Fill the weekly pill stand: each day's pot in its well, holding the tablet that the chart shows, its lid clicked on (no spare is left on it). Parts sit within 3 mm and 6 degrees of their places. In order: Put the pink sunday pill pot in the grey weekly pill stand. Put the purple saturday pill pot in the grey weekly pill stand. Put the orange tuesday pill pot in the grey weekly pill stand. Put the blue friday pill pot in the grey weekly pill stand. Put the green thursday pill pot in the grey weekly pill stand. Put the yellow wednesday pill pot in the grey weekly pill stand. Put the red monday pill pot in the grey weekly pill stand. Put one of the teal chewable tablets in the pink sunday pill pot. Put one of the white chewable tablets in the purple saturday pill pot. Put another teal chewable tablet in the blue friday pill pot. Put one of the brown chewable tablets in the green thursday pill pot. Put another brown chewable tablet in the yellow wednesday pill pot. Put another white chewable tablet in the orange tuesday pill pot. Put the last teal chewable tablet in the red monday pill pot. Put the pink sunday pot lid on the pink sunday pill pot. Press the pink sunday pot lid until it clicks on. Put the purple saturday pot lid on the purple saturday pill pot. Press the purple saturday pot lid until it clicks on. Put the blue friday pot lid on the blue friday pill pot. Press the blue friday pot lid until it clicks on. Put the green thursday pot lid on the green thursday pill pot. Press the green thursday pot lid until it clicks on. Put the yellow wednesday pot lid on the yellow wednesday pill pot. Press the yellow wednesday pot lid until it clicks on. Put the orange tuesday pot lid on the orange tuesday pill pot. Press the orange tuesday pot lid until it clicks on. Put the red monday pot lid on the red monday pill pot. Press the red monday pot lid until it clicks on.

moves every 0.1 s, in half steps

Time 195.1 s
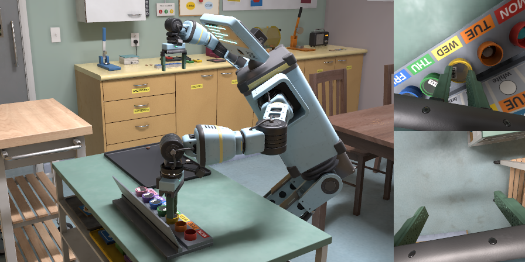C517 R474597820500600499420499441110e537572851 L484666566499600500477500403024e559609582

hold
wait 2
L502510499
L501490504
L500476527
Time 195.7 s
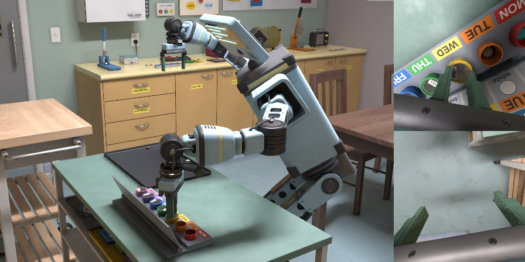C517 R473597819500600500420500441110e537572851 L484666566500600500477500403024e559609582

L496466557
L492474586
L489486606500500500531
L490496615
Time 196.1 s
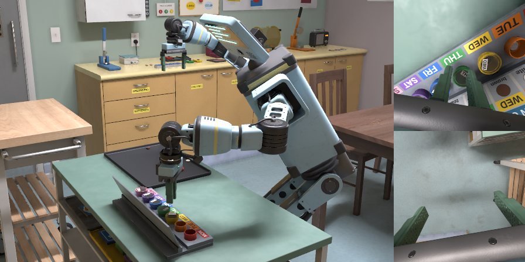C517 R473597819500600500419500441110e537572851 L482660582500600499477499403031e560608582

L489496616
L490494615
L489496616
L490498615e454518515
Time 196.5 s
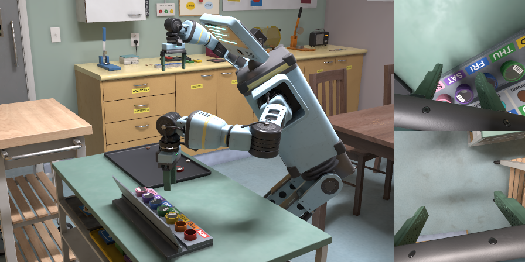C517 R473597819500600500420500441110e537572851 L480659607500600499477499403055e554612584

L489496616
L490496615
L491500616
L490500615
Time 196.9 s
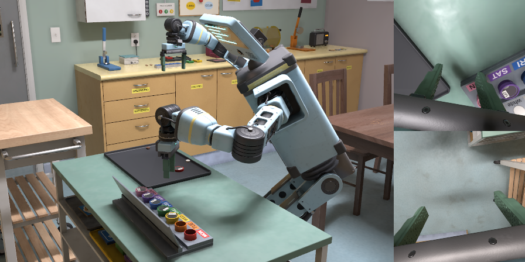C517 R473597819500600500420500441110e537572851 L478659632500600499477499403055e541617589

L490500615
L490502617
L490504615e429512555
L490504615503500500500e432498556
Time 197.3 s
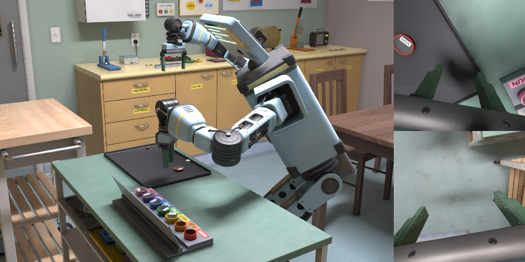C517 R473597819500600500420500441110e537572851 L476659657500600499477499403055e525623600

L490504615e434492559
L490506615e432492570
L490504615e434486576
L490504615e439484580
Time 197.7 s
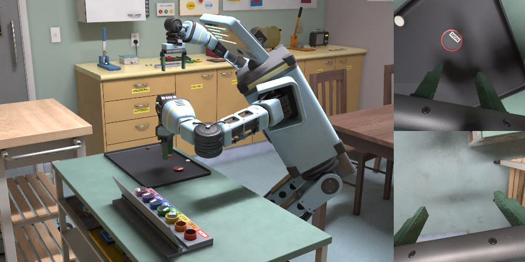C517 R473597819500600500420500441110e537572851 L474660681500600500477500403055e511621615

L490504615e445492585
L490506615e451502593
L492508613e457506599
L492516611e466508597
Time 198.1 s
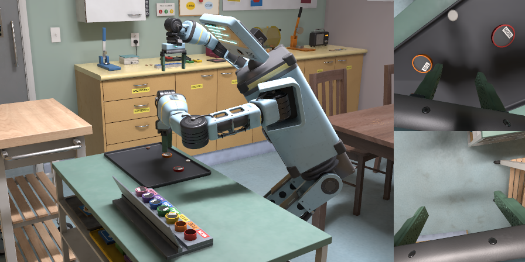C517 R473597819500600500420500441110e537572851 L472661706500600500477500403055e500620635

L491524602
L493532573
L496536540
L499524516
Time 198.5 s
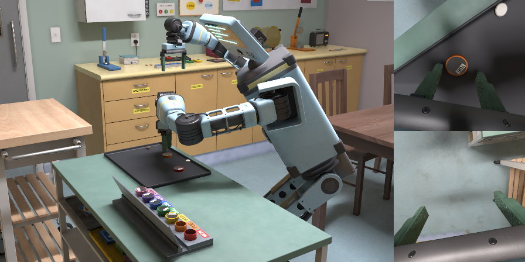C517 R473597820500600500420500441110e537572851 L471668722500600500477500403055e496623650

hold
L500500500
hold
L500504500
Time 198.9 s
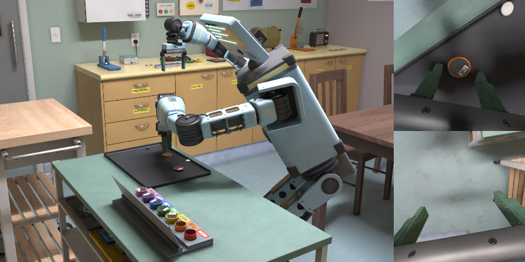C517 R473597819500600500420500441110e537572851 L471669722500600500477500403055e496624650

L500516500
L500528500
L500532500
L500528500
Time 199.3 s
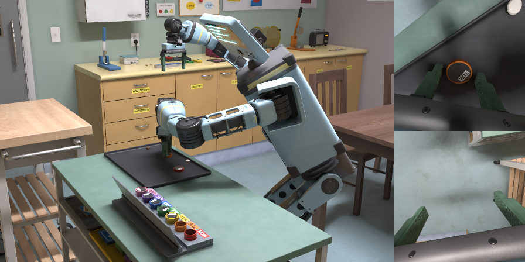C517 R473597819500600500420500441110e537572851 L471674722500600500477500403055e497626650

L500516500
L500506500
hold
L500500500500500500481
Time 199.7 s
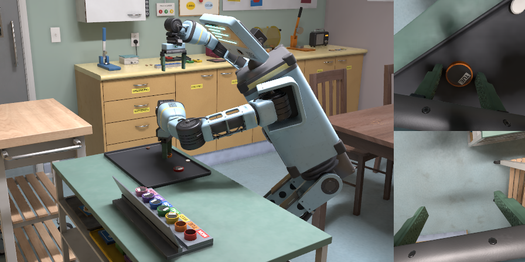C517 R473597819500600500420500441110e537572851 L471676722500600500477500403054e497627650

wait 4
L500500500500500500494
hold
hold
L500478500
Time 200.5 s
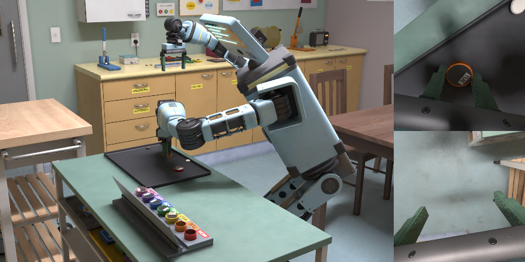C517 R473597819500600500420500441110e537572851 L471675722500600500477500403041e497627650

L500454497
L503430480e493460483
L504418458
L508432428e507454434
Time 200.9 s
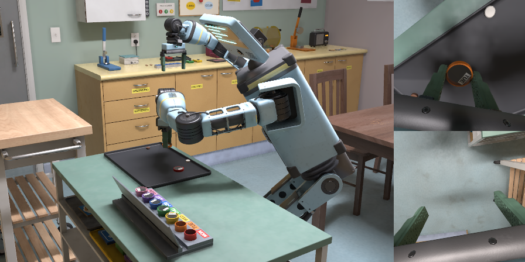C517 R473597819500600499420500441110e537572851 L471660716500600500477500403041e496620646

L511458404e520456410
L512482389e533474398
L514492385
L514496385
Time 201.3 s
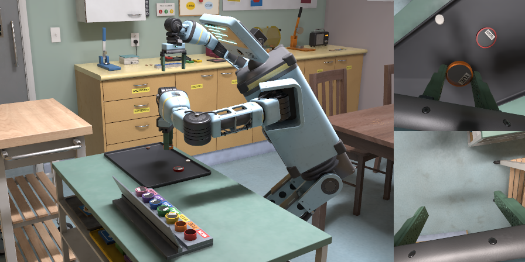C517 R473597819500600499420500441110e537572851 L474656693500600501477501403041e503615625

L514496388
L512498386
L512496386
L514496385e572484425
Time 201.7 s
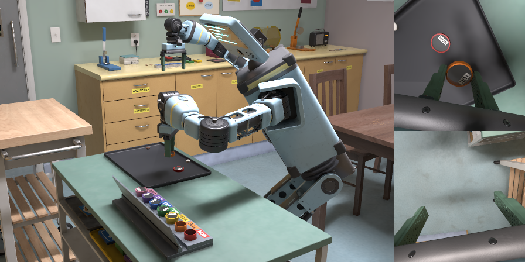C517 R473597819500600499420499441110e537572851 L477655668500600501477500403041e517614606

L514496385e577482429
L512498386e578484437
L512498386
L514498385
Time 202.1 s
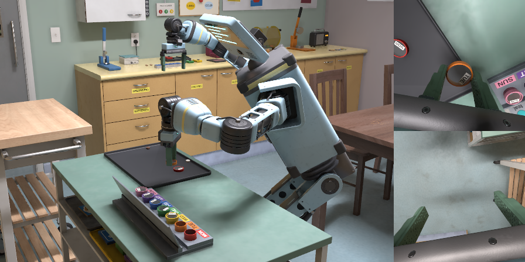C517 R473597819500600499420499441110e537572851 L480655644500600501477501403041e534611592

L514500385
L512498386
L514500388
L514502388
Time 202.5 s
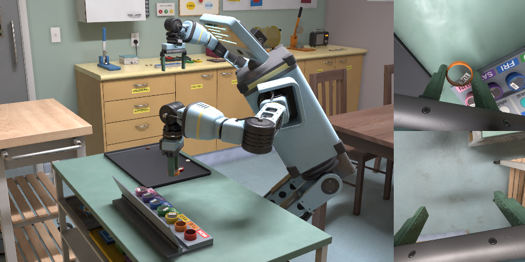C517 R473597819500600499420499441110e537572851 L483655619500600501477501403041e550608585

L514502388
L514502385497500500500
L514502385
L514504388
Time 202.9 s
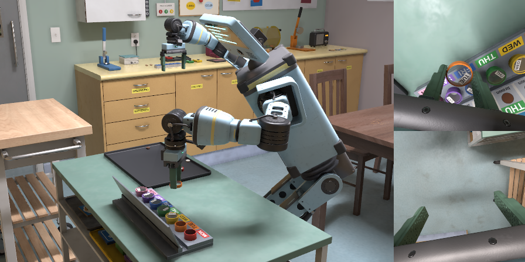C517 R473597819500600499420499441110e537572851 L486655595500600500477500403041e561605582

L514504385
L514504388
L514504388
L514504388
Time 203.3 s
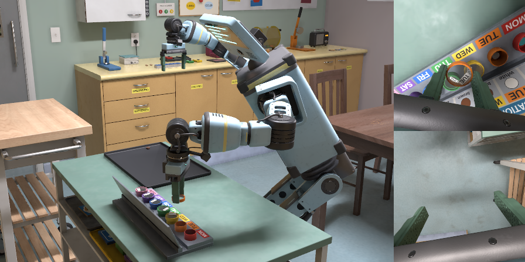C517 R473597819500600499420499441110e537572851 L489656570500600500477500403041e565604581

L514506395
L510504417
L506502442
L502502472
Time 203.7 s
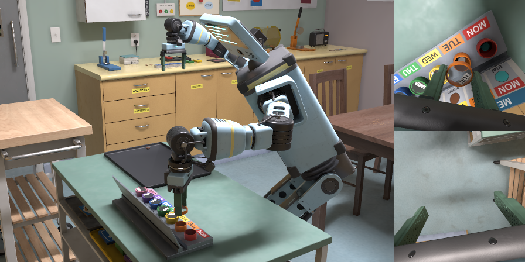C517 R473597819500600500420500441110e537572851 L491657554500600500477500403041e563605581

hold
hold
hold
L500522500
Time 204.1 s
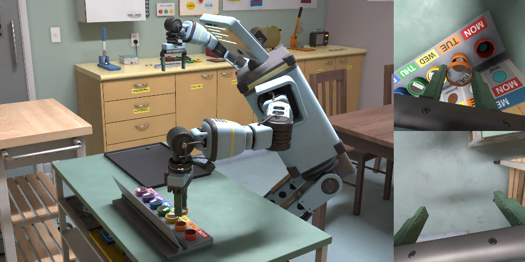C517 R473597819500600500420500441110e537572851 L491657554500600500477500403041e563605582

L497542500
L497544500
L500532500
L501522502
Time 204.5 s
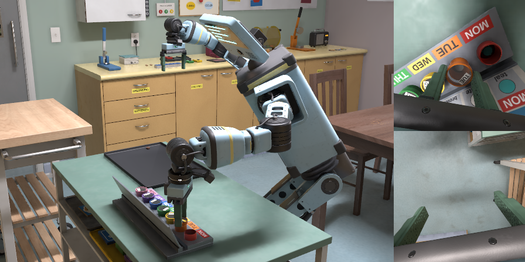C517 R473597819500600500420500441110e537572851 L491666553500600500477500403041e563606582

L500512500
L500508500
L500508500500500500510
L500506500500500500507
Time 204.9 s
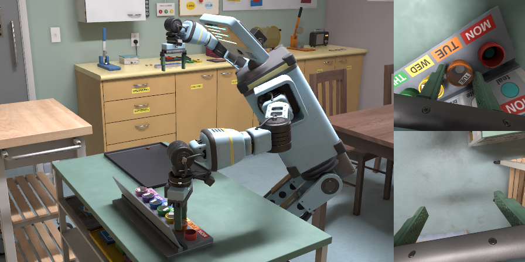C517 R473597819500600500420500441110e537572851 L491668554500600500477500403050e563606582

hold
hold
L500498500
L500488500
L500480500
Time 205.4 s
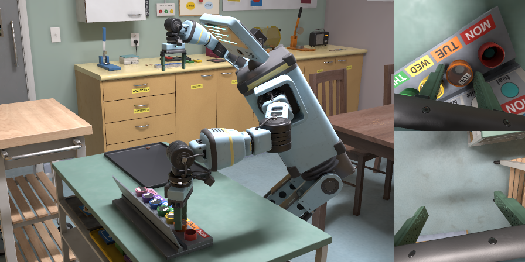C517 R473597819500600500420500441110e537572851 L491667553500600500477500403048e563606582

L500484500
hold
hold
hold
L500500500500500500476
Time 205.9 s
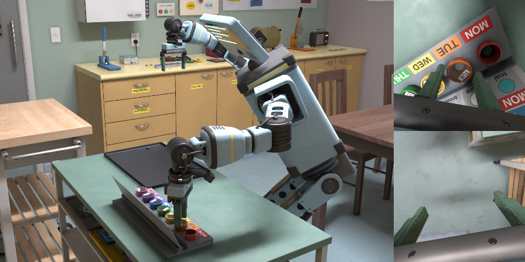C517 R473597819500600500420500441110e537572851 L491665553500600500477500403048e563606582

hold
hold
hold
L500504500
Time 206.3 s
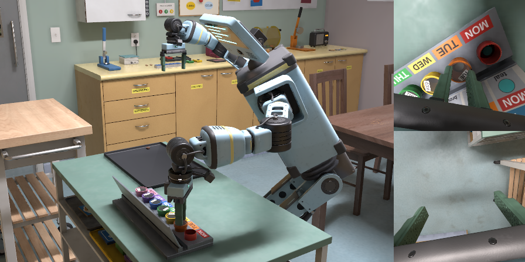C517 R473597819500600500420500441110e537572851 L491665553500600500477500403024e563606582

L500512500
L500518500
L500520500
L500526500
